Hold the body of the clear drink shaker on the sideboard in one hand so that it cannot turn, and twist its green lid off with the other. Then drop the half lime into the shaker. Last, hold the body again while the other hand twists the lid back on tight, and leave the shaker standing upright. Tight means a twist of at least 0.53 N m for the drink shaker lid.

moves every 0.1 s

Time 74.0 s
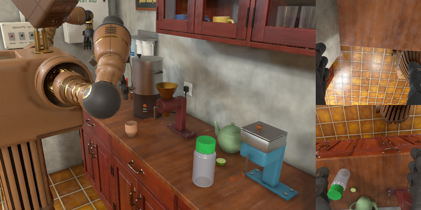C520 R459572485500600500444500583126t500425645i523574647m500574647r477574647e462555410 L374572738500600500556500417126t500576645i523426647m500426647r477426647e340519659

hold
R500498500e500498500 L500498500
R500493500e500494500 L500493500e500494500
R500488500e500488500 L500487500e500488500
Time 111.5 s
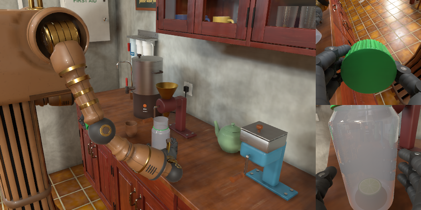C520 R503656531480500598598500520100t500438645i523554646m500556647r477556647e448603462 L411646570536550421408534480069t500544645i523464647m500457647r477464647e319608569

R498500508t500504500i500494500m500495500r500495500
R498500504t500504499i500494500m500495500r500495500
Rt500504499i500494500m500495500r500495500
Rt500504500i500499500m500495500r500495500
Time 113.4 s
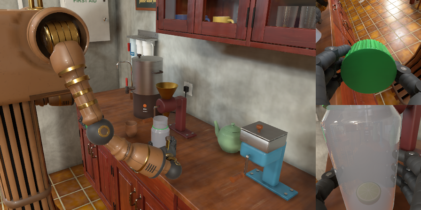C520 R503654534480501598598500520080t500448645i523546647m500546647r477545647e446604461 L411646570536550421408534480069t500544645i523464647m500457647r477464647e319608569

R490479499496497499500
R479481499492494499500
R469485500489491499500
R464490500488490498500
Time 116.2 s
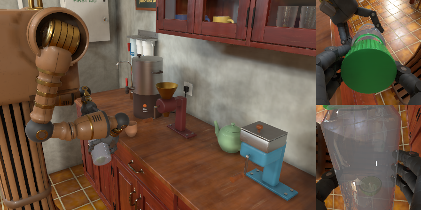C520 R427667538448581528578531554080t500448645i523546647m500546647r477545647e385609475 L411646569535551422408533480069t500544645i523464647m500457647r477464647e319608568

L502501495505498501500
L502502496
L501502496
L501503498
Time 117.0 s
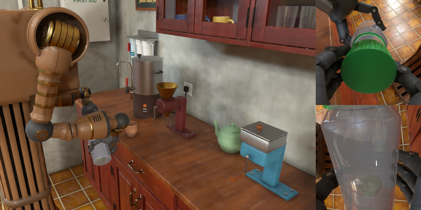C520 R427667538448581528578531554080t500448645i523546647m500546647r477545647e386609475 L413648568536555424408534480069t500544645i523464647m500457647r477464647e321608563

L498501499
L498501499
L499501500499500500500
L501501499
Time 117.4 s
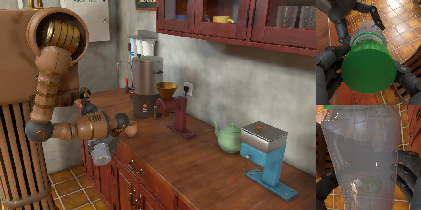C520 R427667538448581528578531554080t500448645i523546647m500546647r477545647e385609475 L412649567536554424408533480069t500544645i523464647m500457647r477464647e321607563

L502501498498501499500
L503501497497501499500
L502502497498501500500
L502502496498501500500
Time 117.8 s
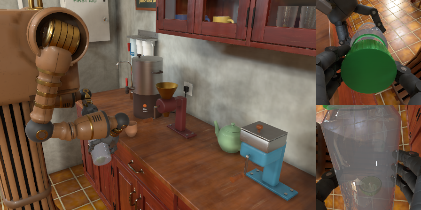C520 R427667538448581528578531554080t500448645i523546647m500546647r477545647e385609475 L413650566536551422408533480069t500544645i523464647m500457647r477464647e322608563

L502502495498501499500
L502502496
L501502496
L501502495
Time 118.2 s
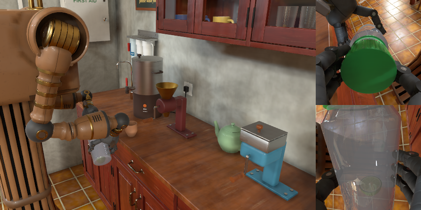C520 R427667538448581528578531554080t500448645i523546647m500546647r477545647e385609475 L414650564535550421408534480069t500544645i523464647m500457647r477464647e324608562

L502503495
L502502496
L502502496
L502503496
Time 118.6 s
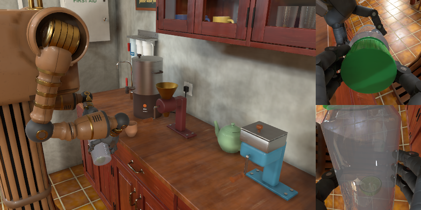C520 R427667538448581528578531554080t500448645i523546647m500546647r477545647e386609475 L415652562535550421408534480069t500544645i523464647m500457647r477464647e325608560

L502503496
L502502495
L501501496
L501501498
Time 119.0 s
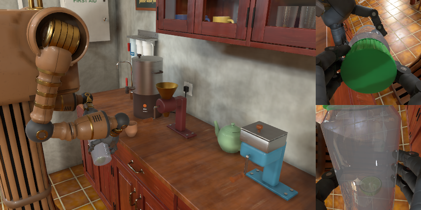C520 R427667537448581528578531554080t500448645i523546647m500546647r477546647e386609475 L415653561535550421408534480069t500544645i523464647m500457647r477464647e326608558

R499499501
hold
hold
L501500499504505492500
L501501498508511482500
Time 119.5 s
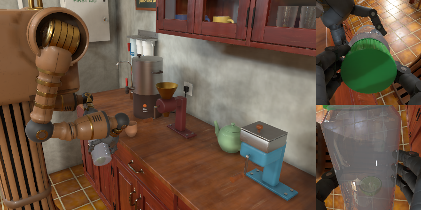C520 R427667537448581528578531554080t500448645i523546647m500546647r477546647e386609475 L415653561535550421409538484069t500544645i523464647m500457647r477464647e327608558

L501501498512517471500
L501501498516522463500
L501501498518524460500
L501501498518525459500
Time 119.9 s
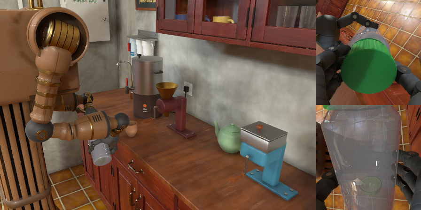C520 R427667537448581528578531554080t500448645i523546647m500546647r477546647e386609475 L416653560535550421440577522069t500544645i523464647m500457647r477464647e327608557

L501501498518525459500
L501500499518525459500
L501500499518526459500
L501501498518526459500
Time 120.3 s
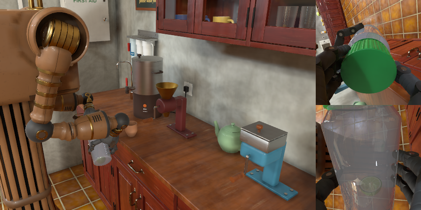C520 R427667537448581528578531554080t500448645i523546647m500546647r477546647e386609475 L416653560535550421508583556069t500544645i523464647m500457647r477464647e327608557

L501501498517525459500
L501500498517525459500
L501500498518526459500
L501501498518526459500
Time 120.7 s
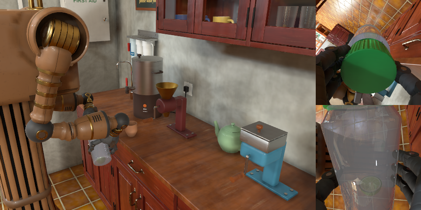C520 R427667537448581528578531554080t500448645i523546647m500546647r477545647e385609475 L416653560534550421571541557069t500544645i523464647m500457647r477464647e327608557

L501501498518526459500
L501500498518526459500
L501500498517526459500
L500501498517526459500t500470495m500517497
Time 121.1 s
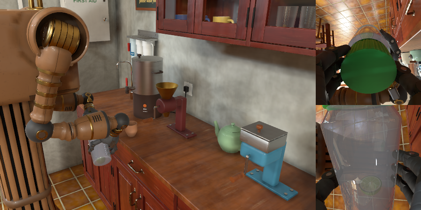C520 R427667537448581528578531554080t500448645i523546647m500546647r477545647e386609475 L416653560534550421594475525069t500544645i523464647m500457647r477464647e328608557

L500501498518526459500
L500501498518526459500
L500500498518525459500
L500500498517525460500
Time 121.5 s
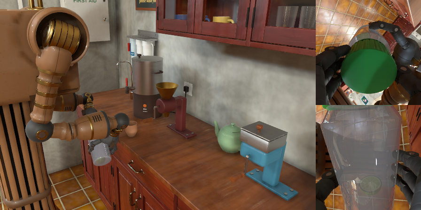C520 R427667537448581528578531554080t500448645i523546647m500546647r477546647e385609475 L416653560535550421561424479069t500544645i523464646m500458646r477464647e327607556

L501501498516524463500
L502501499515522467500
L501501499513519470500
L500501498511516475500
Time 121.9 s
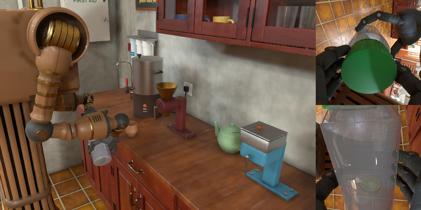C520 R427667537448581528578531554080t500448645i523546646m500546647r477546647e385609475 L416653560535550421506414449069t500544645i523464646m500458646r477464647e328608557

L500501498510513479500
L500500498508511482500
L500500499506509485500
L500501499505507489500
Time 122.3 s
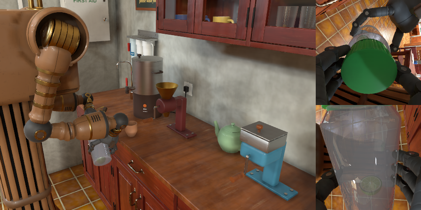C520 R427667537450581529579529554080t500448645i523546646m500546646r477545647e385608474 L416653560535550421478422441069t500544645i523464646m500458646r477464646e327608557

L500501499504505492500
hold
R499498501499498503500 L500500498502502496500
hold
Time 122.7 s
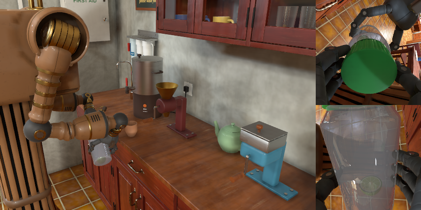C520 R427667537451582530579528554080t500448645i523546646m500545646r477545647e384608474 L416653560535550421473425440069t500544645i523464646m500458646r477464646e327607557

L501501499
Lt500480498i500511499m500511499r500511498
L500500499t500495500i500503500m500503500r500503500
L500500500t500501500i500499500m500499500r500499500
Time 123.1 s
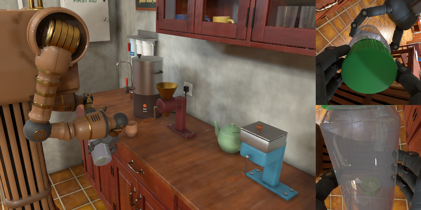C520 R427667537451582530579528554080t500448645i523546646m500545646r477545647e384608474 L416653560535550421473425440070t500545645i523464647m500458646r477464646e327607557

Lt500502500i500498500m500498500r500497500
R499499501 Lt500503500i500497500m500496500r500496500
L500499501t500504500i500493500m500494500r500493500
R501500499 L498496505t500514500i500483500m500487500r500481500
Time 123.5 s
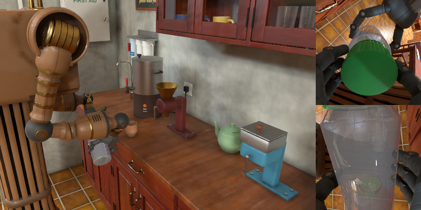C520 R427667538448581528578531555080t500448645i523546646m500545646r477545647e385609475 L416653560535550421470426440077t500549645i523460647m500454646r477460647e327608557

R501502497 L494492512t500519500i500479500m500481500r500475500
R503503494500500500500 L491488519i500478500m500485500r500481500
R509504488501503498500 L488484524t500511499m500489500r500487499
R515504483503506495500 L487483525t500507499i500492499
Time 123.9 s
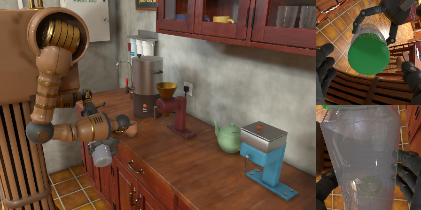C520 R429668535450581529579530553080t500448645i523546646m500545646r477545647e388609470 L412648568535550421469426440112t500566645i523436647m500436647r477437647e321608566

R521500482504510493500 L490486521
R525495484505513491500 L494490516t500502500r500498500
R527490486506514491500 L496494511
R526487486506515491500 L497496506
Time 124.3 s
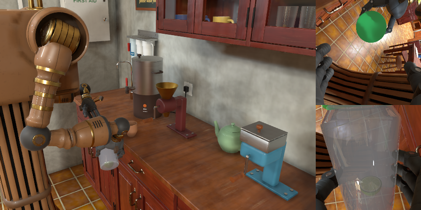C520 R440667528466584543590516540080t500448645i523546646m500545646r477545647e392604451 L409644576535550421470426440119t500569645i523433646m500433647r477433646e315608577

R525484485506515490500
R526483484506515490500
R528483483507515491500
R529484482507515490500
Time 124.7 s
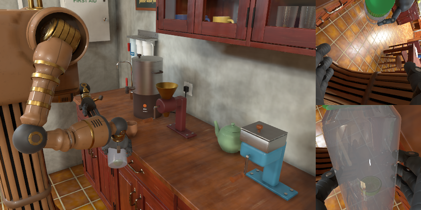C520 R452660521489582556598500519080t500448645i523546646m500545646r477545647e400593429 L409643576535550421469426440119t500569645i523433646m500433647r477433646e315608578

R531484482506515490500
R532485482507515490500
R533486483508515490500
R534487483508514490500
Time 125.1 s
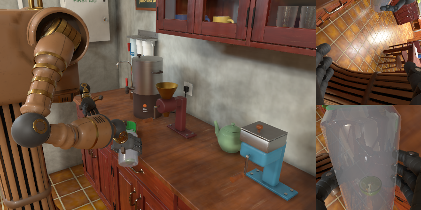C520 R467653514514576563599485495080t500448645i523546646m500545646r477545647e411577413 L409643576535550421469426440119t500569645i523433646m500433647r477433646e315608578

R535489483509514490500
R535491483510514491500
R534492482511513491500
R533493481512511491500
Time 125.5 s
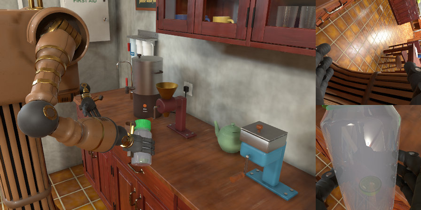C520 R483648506537563568593475473080t500448645i523546646m500545646r477545647e421566406 L409643576535550421469426440119t500569645i523433646m500433647r477433646e315608578

R534494480513510491500
R537496479514509492500
R541498477515508492500
R543500477516507493500
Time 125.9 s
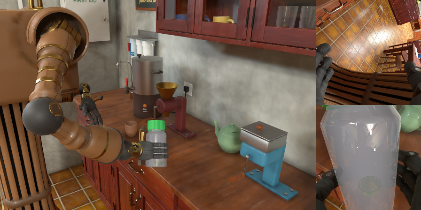C520 R500645497553542574585472455080t500448645i523546646m500545646r477545647e424566406 L409643576535550421469426440119t500569645i523433646m500433647r477433646e315608578

R546500478515506495500
R547500479514506496500
R548499480514506497500
R548499482514505498500
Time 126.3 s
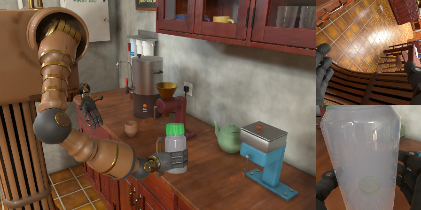C520 R521645488561521577579479443080t500448645i523546646m500545646r477545647e427577414 L409643576535550421469426440119t500569645i523433646m500433647r477433646e315608578

R549500484514505499500
R547501487514504500500
R540503491514503502500
R531506495512503503500
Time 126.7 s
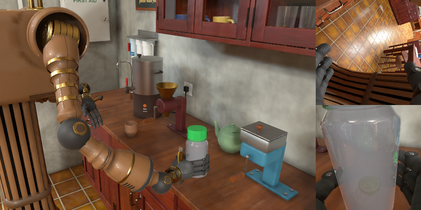C520 R541645482564505576577493436080t500448645i523546646m500545646r477545647e437589428 L409643576535550421470426440119t500569645i523433646m500433647r477433646e315608578

R519513499508502502500
R508517501504501501500
R502516501501500501500
R500513500
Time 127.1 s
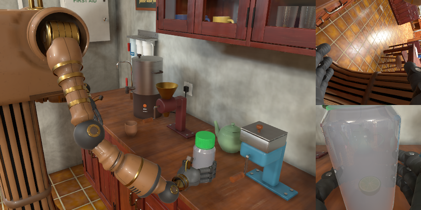C520 R547651482565500576576500435080t500448645i523546646m500545646r477545647e444595440 L409643576535550421469426440119t500569645i523433646m500433647r477433646e315608578

R499511500
R500508500
R500505500
R499503500
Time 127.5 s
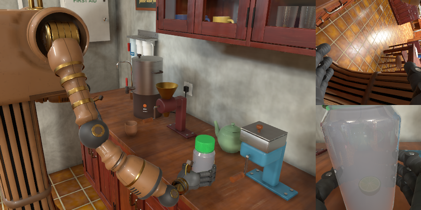C520 R546655482565500576576500435080t500448645i523546646m500545646r477545647e446597444 L409643576535550421469426440119t500569645i523433646m500433647r477433646e315608578

hold
R500500500
L499499500
R499500500
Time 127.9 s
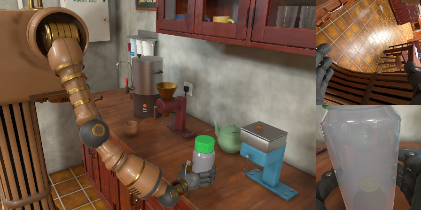C520 R546656482565500576576500435080t500448645i523546646m500545646r477545647e446597444 L408643576536550421470426440119t500569645i523433646m500433647r477433646e315608578

R500500500 L501500500
Rt500522499i500489499m500488500r500488499
Rt500505500i500497500m500497500r500497500
Rt500499500i500501500m500501500r500501500
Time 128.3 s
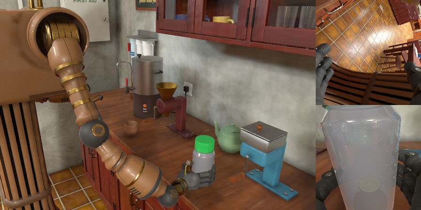C520 R546656482565500576576500435081t500447645i523546646m500546646r477546647e446597444 L409643576535550421469426440119t500569645i523433646m500433647r477433646e315608578

Rt500498500i500502500m500502500r500502500
R500500499t500497500i500504500m500504500r500504500 L500500500
R500500500t500496500i500506500m500507500r500506500
R499500499t500489500i500514500m500514500r500514500
